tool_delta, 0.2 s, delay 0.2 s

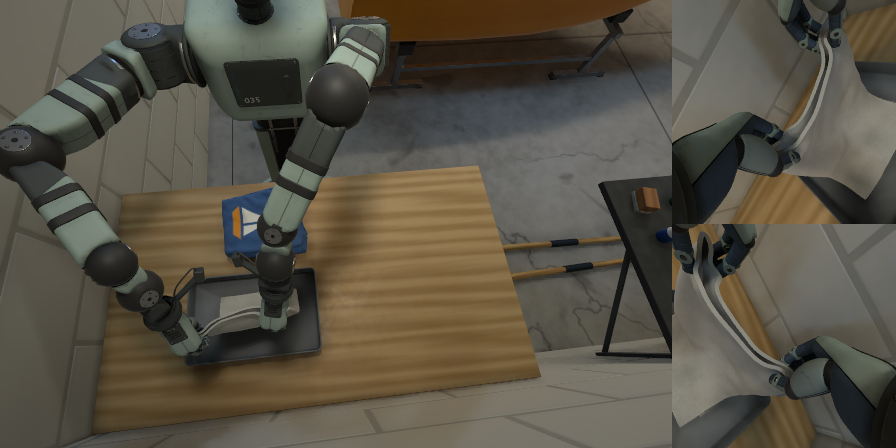R -270 753 28, -5 99 13, 41 13 -90, 2, tips 14 35 103, 18 50 105, 4 50 105, -11 46 103. L -113 757 72, 1 99 14, 14 -14 98, 3, tips 14 -32 104, 18 -47 105, 4 -48 104, -10 -43 103. Base. Camera 982, 3 94 35, 100 -3 0

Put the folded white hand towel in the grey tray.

R493518528495500503498t501512495i500492497m499497499r500500500 L495472525505500503497t501485494i499508497m500503499r500500500 B500500500
